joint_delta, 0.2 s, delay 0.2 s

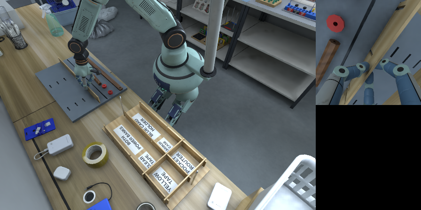R joints 28 25 113 21 26 -47, 410 -210 60, 15 0 -99, 99 3 15, 10, tips 0 -6 146, 13 10 147, -14 10 147. Torso joints 199. Base. Camera 604 620 810, -41 -47 -78, -75 66 0

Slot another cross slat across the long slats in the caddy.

R479450483460563519490t500515491i495489495m503488496 B500500500
